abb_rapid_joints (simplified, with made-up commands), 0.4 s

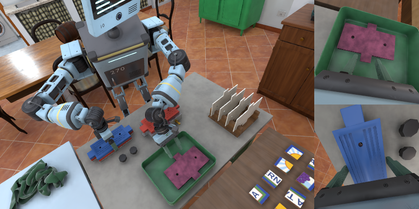R joints 109 49 -87 109 82 -87 -45, 490 -236 42, 2 0 -100, 97 25 2, 110. L joints 119 3 -109 60 65 -66 -96, 706 40 48, 55 14 -82, 26 -97 1, 52. Torso joints 392. Base. Camera 1068 -92 810, -66 17 -73, 39 91 -14
T_ROB_R: MoveAbsJ [108.8,49.4,-87.4,108.5,82.2,-87.0,-45.0], v10, fine, tool0;
T_ROB_R: g_MoveTo 109.7;
T_ROB_L: MoveAbsJ [118.9,2.8,-108.9,60.3,64.8,-65.8,-96.3], v10, fine, tool0;
T_ROB_L: g_MoveTo 52.0;
Set_torso [391.8];
Set_base [0.0,0.0,0.0];

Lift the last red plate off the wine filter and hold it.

T_ROB_R: MoveAbsJ [112.6,46.0,-84.7,109.0,86.0,-91.8,-41.5], v150, fine, tool0;
T_ROB_L: MoveAbsJ [127.3,12.6,-108.6,79.5,65.8,-71.3,-90.2], v200, fine, tool0;
Set_torso [391.0];
Set_base [-0.1,0.0,0.0];
